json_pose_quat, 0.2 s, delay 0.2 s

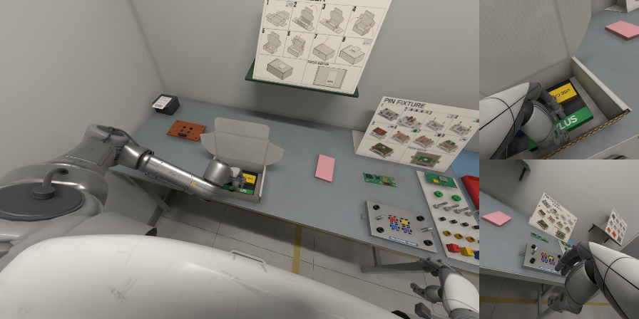R 272 -483 944, 24 -10 -97, 87 -41 26, 49, tips 13 19 134, 25 84 135, 6 83 135, -12 84 132. L 444 117 831, -22 -24 -95, -97 -5 24, 18, tips 15 -28 134, 25 -63 135, 6 -63 134, -11 -64 130. Base. Head 16 55. Camera 121 18 1543, 55 16 -82, 28 -96 0
{"right": {"position": [0.272, -0.483, 0.944], "rotation": [0.108, 0.837, 0.532, 0.073], "gripper": 0.049, "thumb": [0.013, 0.019, 0.134], "index": [0.025, 0.084, 0.135], "middle": [0.006, 0.083, 0.135], "ring": [-0.012, 0.084, 0.132]}, "left": {"position": [0.444, 0.117, 0.831], "rotation": [0.165, 0.723, -0.671, -0.002], "gripper": 0.018, "thumb": [0.015, -0.028, 0.134], "index": [0.025, -0.063, 0.135], "middle": [0.006, -0.063, 0.134], "ring": [-0.011, -0.064, 0.130]}, "base": [0.000, 0.000, 0.000], "head": [0.288, 0.959]}

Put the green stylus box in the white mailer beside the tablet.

{"right": {"thumb": [0.014, 0.018, 0.134]}, "left": {"position": [0.443, 0.117, 0.828], "rotation": [0.166, 0.724, -0.670, -0.003], "gripper": 0.019, "thumb": [0.015, -0.027, 0.134], "index": [0.025, -0.064, 0.135], "middle": [0.007, -0.064, 0.135]}}
